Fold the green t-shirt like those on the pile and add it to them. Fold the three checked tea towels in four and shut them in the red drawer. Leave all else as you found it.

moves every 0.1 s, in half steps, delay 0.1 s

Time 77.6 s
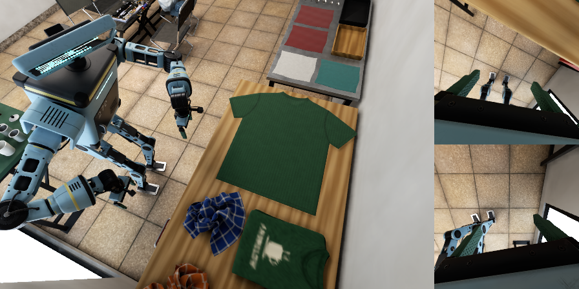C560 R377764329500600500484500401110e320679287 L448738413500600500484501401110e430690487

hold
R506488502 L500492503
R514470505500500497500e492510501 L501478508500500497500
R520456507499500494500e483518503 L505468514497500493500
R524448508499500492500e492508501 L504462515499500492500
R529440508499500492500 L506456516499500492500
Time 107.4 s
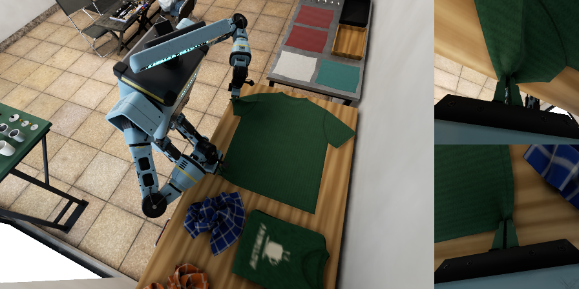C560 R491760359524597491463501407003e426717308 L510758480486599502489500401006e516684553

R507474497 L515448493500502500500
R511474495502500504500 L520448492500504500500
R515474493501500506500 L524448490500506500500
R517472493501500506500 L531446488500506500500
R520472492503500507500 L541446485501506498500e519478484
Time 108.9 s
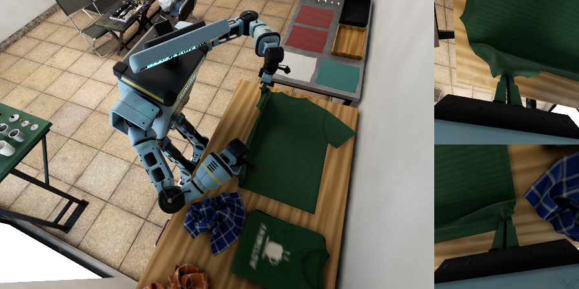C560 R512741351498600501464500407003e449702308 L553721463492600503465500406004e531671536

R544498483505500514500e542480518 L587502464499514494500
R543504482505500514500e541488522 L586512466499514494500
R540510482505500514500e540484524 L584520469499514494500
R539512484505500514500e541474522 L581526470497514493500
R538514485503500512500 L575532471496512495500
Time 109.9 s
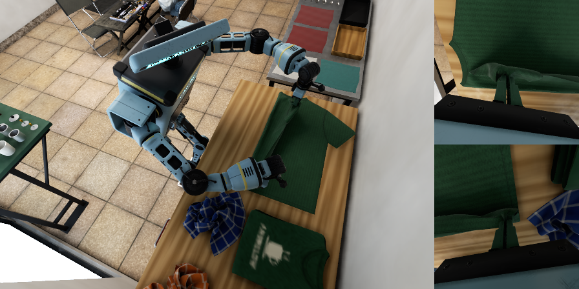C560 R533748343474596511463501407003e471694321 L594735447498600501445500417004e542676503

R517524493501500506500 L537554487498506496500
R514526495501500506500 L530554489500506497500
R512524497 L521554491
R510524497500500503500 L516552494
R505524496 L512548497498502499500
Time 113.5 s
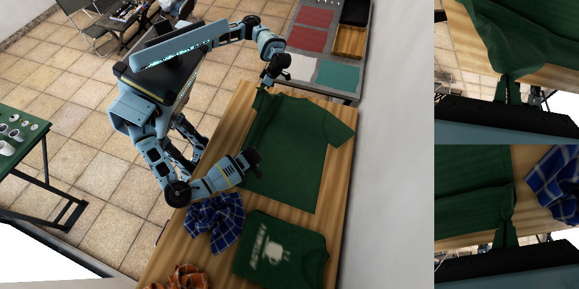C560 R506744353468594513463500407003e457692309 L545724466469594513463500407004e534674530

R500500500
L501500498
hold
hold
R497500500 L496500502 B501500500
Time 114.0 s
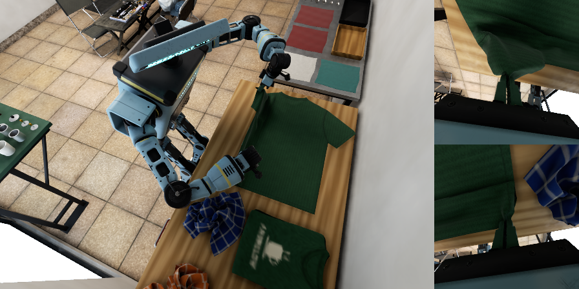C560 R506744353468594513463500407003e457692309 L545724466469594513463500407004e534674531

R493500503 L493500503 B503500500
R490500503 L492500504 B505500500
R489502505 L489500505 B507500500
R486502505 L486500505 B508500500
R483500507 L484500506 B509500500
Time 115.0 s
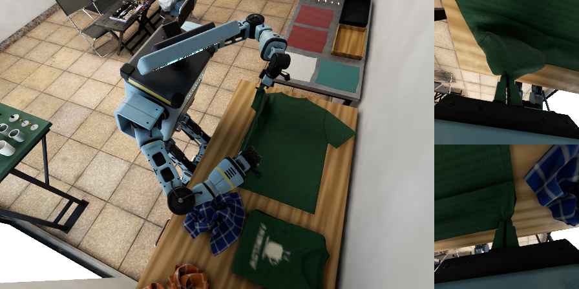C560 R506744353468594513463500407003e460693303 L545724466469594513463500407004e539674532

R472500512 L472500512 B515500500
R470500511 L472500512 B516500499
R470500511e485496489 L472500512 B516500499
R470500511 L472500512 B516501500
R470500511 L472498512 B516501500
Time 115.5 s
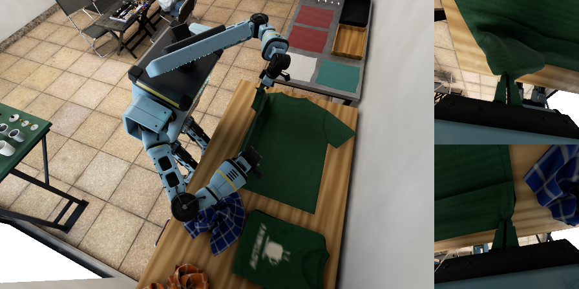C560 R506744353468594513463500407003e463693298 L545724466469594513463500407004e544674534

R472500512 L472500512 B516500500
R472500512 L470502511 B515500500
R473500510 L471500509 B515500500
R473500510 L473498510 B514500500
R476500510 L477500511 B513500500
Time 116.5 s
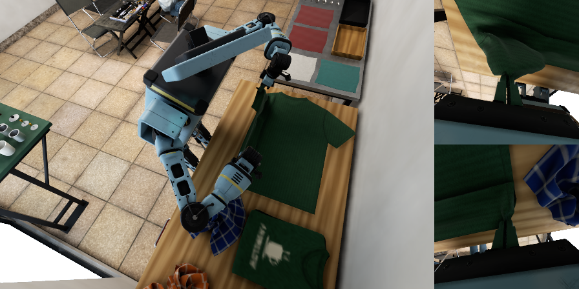C560 R507744353468594513463500407003e472694290 L546724466469594512463500407004e553674535

R489500505 L488500503 B506500500
R492500504 L493500503 B505500500
hold
hold
hold
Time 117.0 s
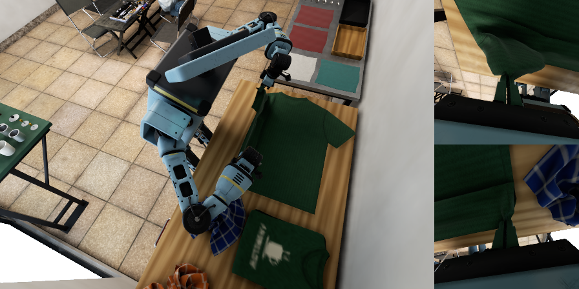C560 R507744353468594513463500407003e473694288 L546724466468594512463500407004e555673536

hold
hold
R500500500 L500500500
hold
hold
hold
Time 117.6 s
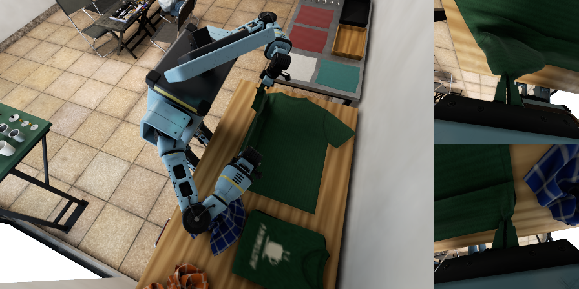C560 R506744353468594513463500407003e473694288 L545724466469594512463500407004e555673536

R507500497500500503500 L514500495502502504500
R512500497502500504500 L527500490503504507500
R516500494503500507500 L538502485504504508500
R517502493503500507500 L542502486506504509500
R519502491503500507500 L544504483505506511500
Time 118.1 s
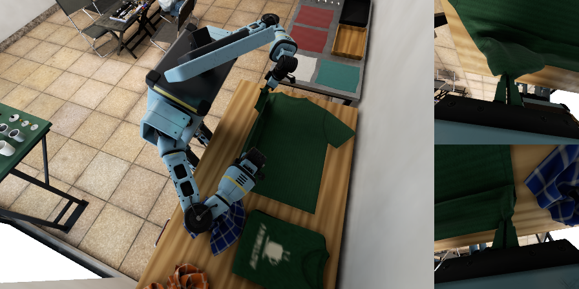C560 R509744352464592514463500407003e475694289 L552724464464592516460500408004e558674532

R521504491503500507500 L547506482505506511500
R523504492503500510500 L550508482506506512500
R523504492503500510500 L550510482506508512500e528502451
R523508492503500510500 L551516480506508512500e529490447
R523510489503500510500 L551522480505508511500e527482445
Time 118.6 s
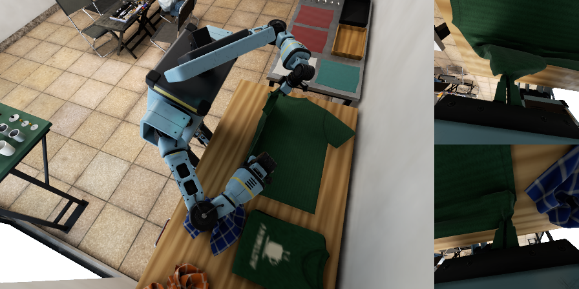C560 R515745350457589517463500407003e479695291 L565727459454586523455500411004e565676520

R523514489503500510500 L553530481506510509500e526482440
R523516492504500508500 L553536481506510509500e525486434
R523518492504500508500 L550542482506508509500e522496435
R521518491503500510500e522500511 L546544484506508509500e519502432
R517518493503500510500e523492512 L541544485506508509500e516512433
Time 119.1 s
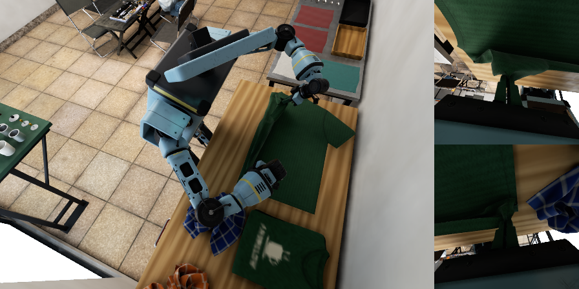C560 R521750347449584520464500407003e484697295 L579737454447579532448500415004e572672503

R516516494504500508500e521494512 L538542485505508506500
R515518493503500507500e516502512 L531544488505506506500
R514520495501500506500 L527544490504506505500
R511520495503500507500 L525544493504506505500
R510518497504500505500 L522542494503504502500
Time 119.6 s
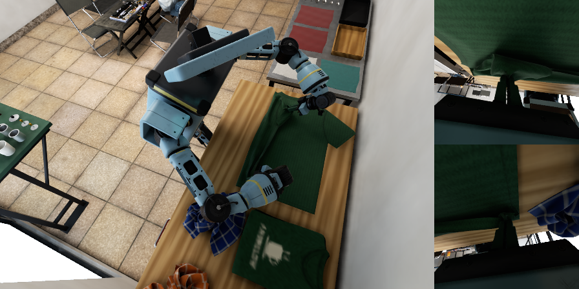C560 R526755346443579522464500407003e490697298 L589748450444573539443500418004e575679486

R508516496502502504500 L517538493503504502500
R507514497500500503500 L514530495503504502500
R503508500500500503500 L507518497
hold
hold
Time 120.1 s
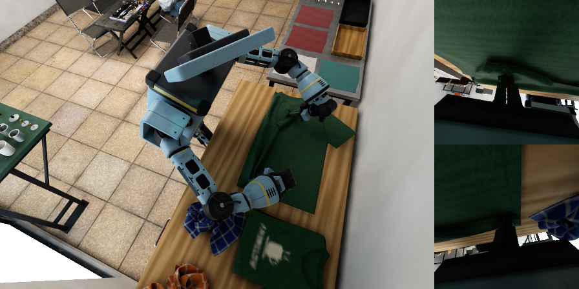C560 R527758345440576524463500407003e492699301 L592756449443571542441500419004e574686476

hold
hold
R500502500500500500519 L500500500499500502518
hold
hold
hold
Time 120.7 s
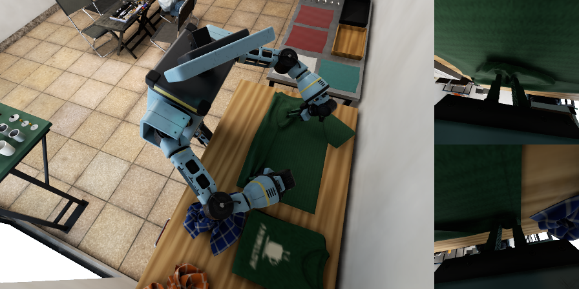C560 R527758345440576524463500407022e492700301 L592756449443571542441500419022e574686476

hold
hold
R517498493498500496503 L516498492496500495500
R535498486497500493507 L533498482493500490506
R544496483497500490500 L544496477492500487500
R546494481495500489505 L545494476491500486508
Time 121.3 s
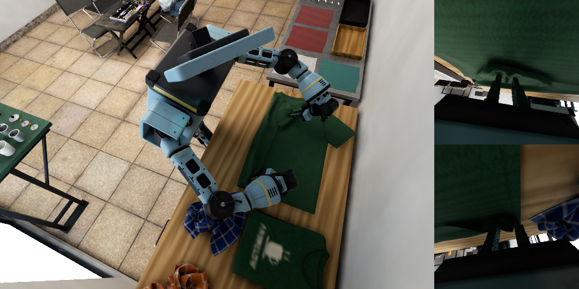C560 R531758343442578523463500407029e494699302 L596756447446574540441500419024e574686474

R547486482495500486500 L544490477487500483500
R546482484493500483507 L541486478487498481505
R543472484492500480500 L540482479486496478500e506472509
R541460485491500479508 L538474481485494479506e506468516
R541452485491500479500 L536468481485494479500e505468524
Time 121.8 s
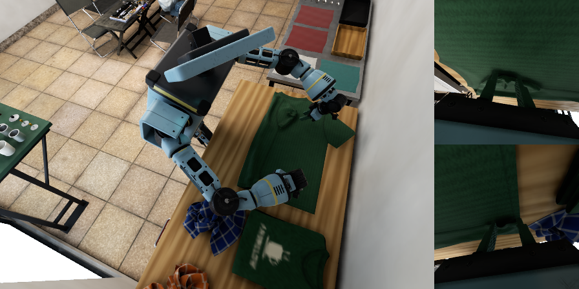C560 R544753339454587518463500407041e497695303 L608753441458586530442500419037e574682471

R541448488491500479500 L532464483486494478506
R540446492492500480500e505462494 L526458484486494478500
R539444494494500481500 L519452487485492479500
R536444494493500483500 L511448491485492479500
R534444497493500485500 L506446492488494479500
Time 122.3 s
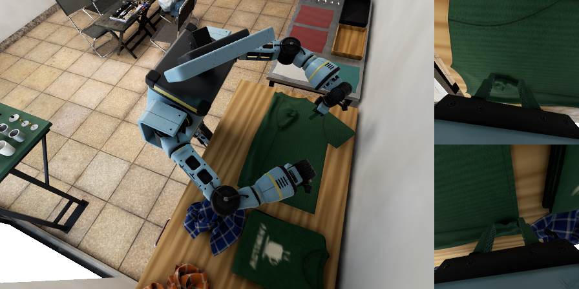C560 R555739335472595511463500407049e499685301 L616742436476596515447500415049e575673480

R533446499493500485500 L503442492490494483500
R531446498493500485500 L502438494490492483500e495460538
R527448500495500486500 L504438495492494484500e491462536
R523452502497500488500 L502440497492496487500e492468529
R520458502497500490500 L502444497494496488500e491474526
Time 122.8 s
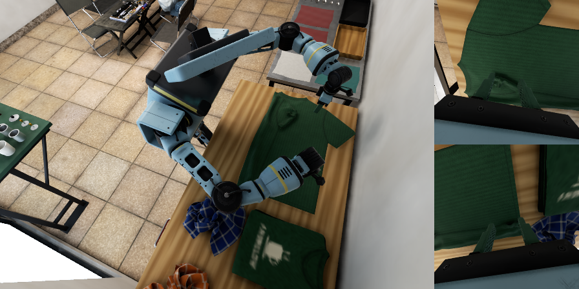C560 R563723335486599505463500407049e501677302 L617726434493600504453501412049e574662492

R516464502496500492500 L501452498494496491500e492478521
R509480501 L498474499496496495500e496488512
R504492501 Le499492502
hold
hold
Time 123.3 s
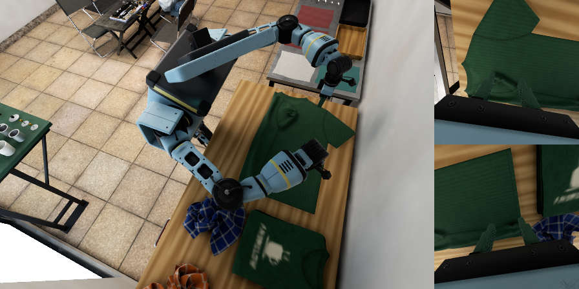C560 R567716335491600503463499407049e502674303 L617716434500600500456500410049e572658497

hold
hold
R513506492500500497500 L514504495496502495500
R526514484497500493500 L529512491493504490500
R535522479497500490500 L537518487492506487500
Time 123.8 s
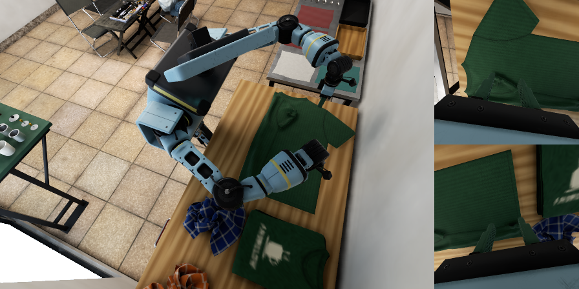C560 R568716335492600503463500407049e503673303 L618716433502600499455500411049e572658496

R539524476497500490500 L539520484492506484500
R540528475495500489500 L543524482488506482500
R545530476494500488500 L548526481487508481500
R546534474495500486500 L550532479486508478500
R546538474495498486500e509510509 L552536476486508478500
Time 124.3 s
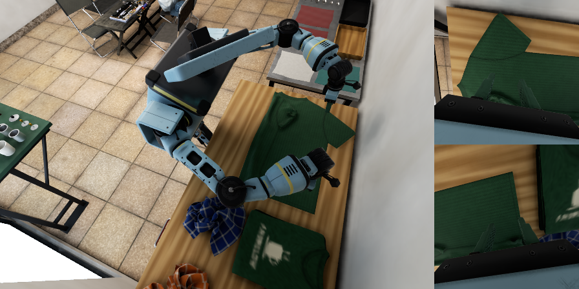C560 R579723328502600499463500407049e505676306 L630722429516598489449498414049e573662495

R544542473495498486500e509512509 L552540476486508478500e503524492
R543542474494500484500e510516510 L552542473486508475500
R541546478494500484500 L552542473486508475500
R536548481493500485500 L550546475485508477500
R532550483495500486500 L549546473485508477500
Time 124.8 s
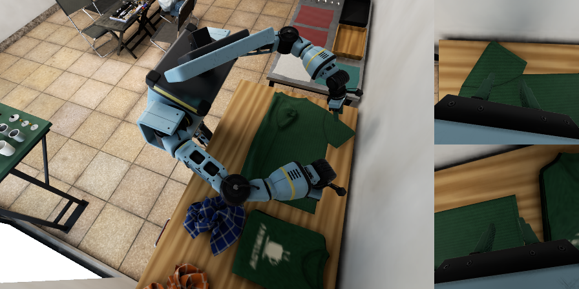C560 R591735321515599494464500407049e508680309 L644733422535590475442499418049e574670493

R531546485495500486500 L546546474485508479500
R527548487495500489500 L542548473486506482500
R524548488495500489500 L539550476487506483500
R520548490497500490500 L535548476489506485500
R517544493497500490500 L531546478489504487500
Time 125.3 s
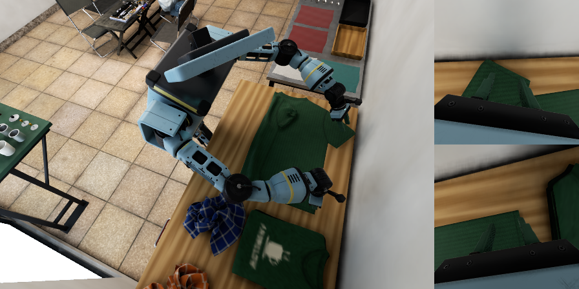C560 R599749317526596489463500407049e509688312 L656747415548579460436499423049e574683486

R514540495497500490500 L527542480491504489500
R509532494497500493500 L522534484493504490500
R504518498 L511520491
L504508498
hold
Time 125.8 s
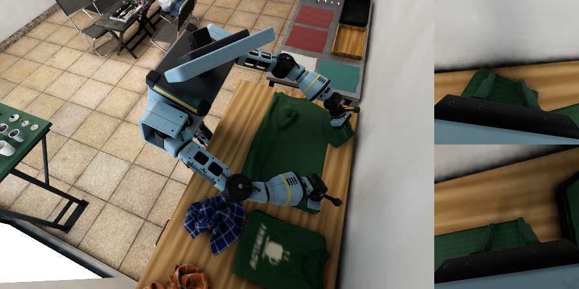C560 R602758315531594487463500407049e509693315 L662757410553571453433500425049e572694477

R500500500
hold
R500506500 L500504500
R500510500 L500510500
R500514500 L500516500
R499516502 L500518500
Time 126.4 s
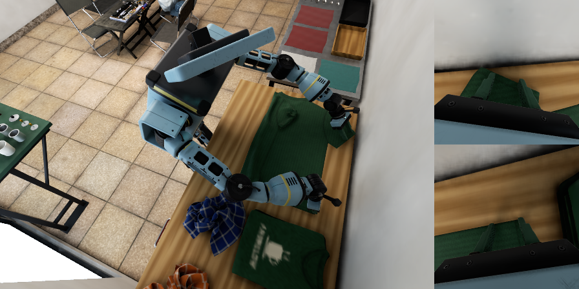C560 R602759315532594487463500407049e509694315 L662758410553571453434500425049e572695476

R499516502 L500518500
R500512500 L500514500
R500508500 L500506500
hold
hold
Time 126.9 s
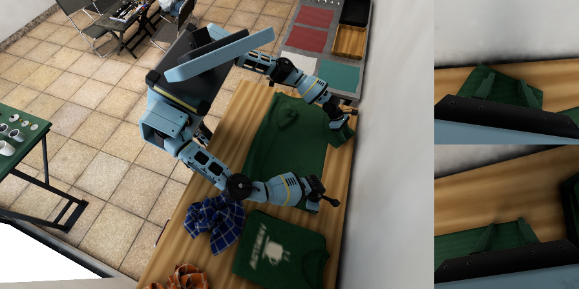C560 R602762315532594487463500407049e510695316 L662761410553571453434500425049e571697473

hold
L503504500
L503508500
hold
hold
hold
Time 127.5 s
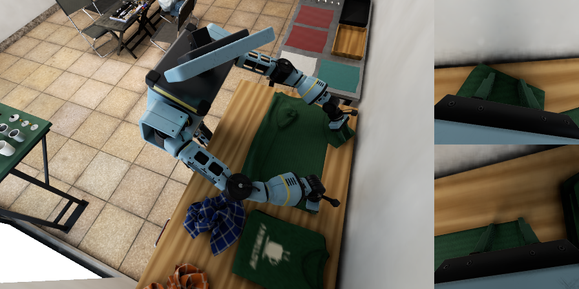C560 R602762315532594487464500407049e510695316 L662762410553571453434500425049e570698472

hold
L501502498
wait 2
L501504498
L501506498
hold
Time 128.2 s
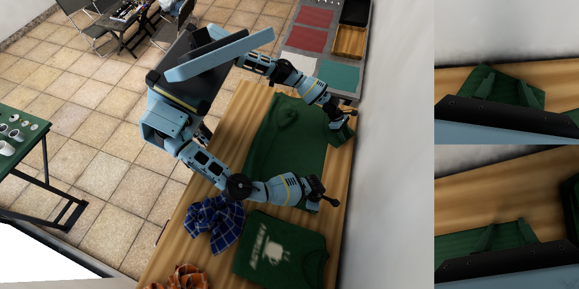C560 R602762315532594487463500407049e510695316 L662763410553571453434500425049e570698472

hold
R500508500500500500493 L500506500500500500493
hold
hold
hold
R498508499502500501494 L498506499499500502494
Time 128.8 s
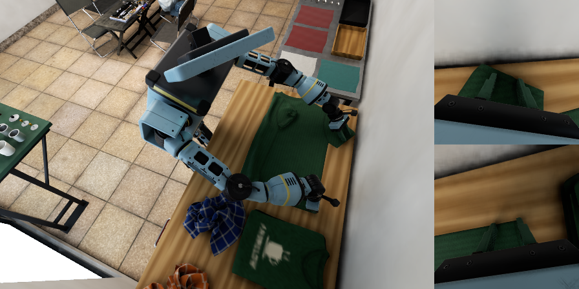C560 R602762315532594487464500407043e509695316 L662763410553570453434500425043e570698472

hold
hold
hold
R498508499499502502494 L498506499502500501493
hold
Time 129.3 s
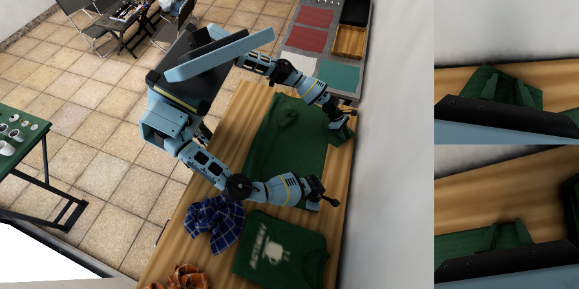C560 R602762315532594488464500407037e509695316 L662763410553570453434500425037e570698472

hold
hold
R500508500502500501493 L500506500500500503494
hold
hold
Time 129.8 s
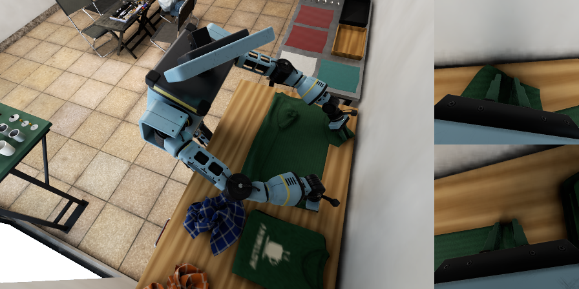C560 R602762316532594487463500407024e510695316 L662763410553570453434500425024e570698472

hold
R500510497500500500494 L498506499500500500493
hold
L500508500
hold
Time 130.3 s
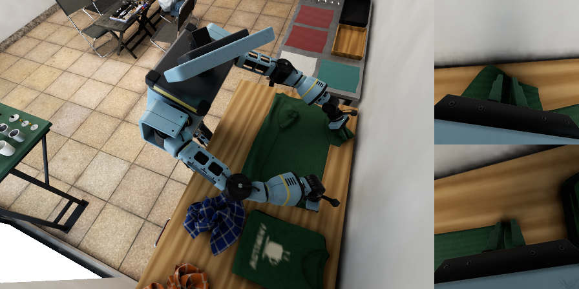C560 R602762315532594487463500407019e509695316 L662763410553570453434500425017e570698472

R498510499502500501493 L500508500502500501494
hold
hold
R498510499499500502500
R498510499499500502495 L500508500500500503496
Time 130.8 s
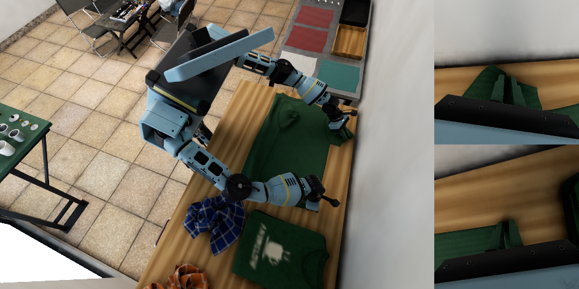C560 R602762315532594488463500407012e509695316 L662763410554570453434500425012e570698472

hold
hold
hold
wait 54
R498498499e501490496 L499488502
R498486499 L497468500
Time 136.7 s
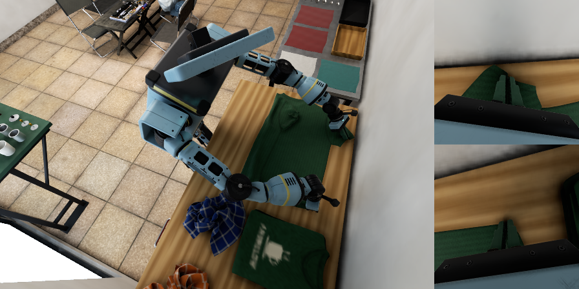C560 R602762316532594487463500407006e509695316 L662762410553571453434499425006e570698472

R498476499 L496454502501498498495e513458537
R494474501500500497500 L491452506e514454539
R492476501 L486452509500496500500
R490478503498500496500 L481454509499494502500
R489474505497500493500 L477450511498492499500
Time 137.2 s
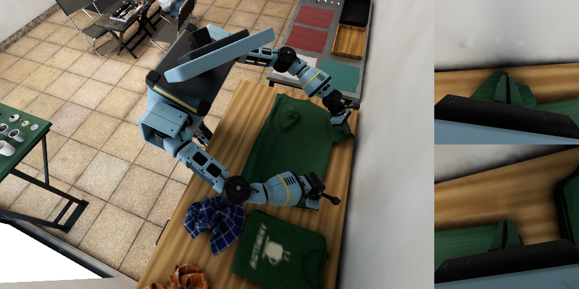C560 R601755316533593487463500407006e508692312 L660750411554571455436500423004e573688482

R485476504497500493500 L469452515498490499500
R484476506497500493500 L463452517500490500500
R480478508497500493500 L457454518500488500500
R477478508497500490500 L453456520498484499500
R473480510495500489500 L448460524498482499500
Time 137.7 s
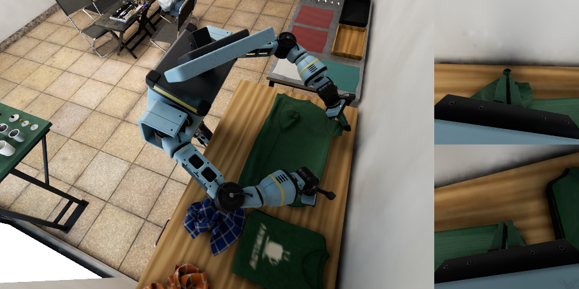C560 R596748318540590484463500407006e502689305 L650737416560569460444500417004e573678496

R472482512495500486500 L444464526498482499500e489482546
R472484512495500486500 L438470527498482499500e488484541
R470488511495500486500 L435478529500480500500e488492538
R469490512495500486500 L433486531500478500500e488498533
R466496513495500486500 L432496532501478498500e489504529
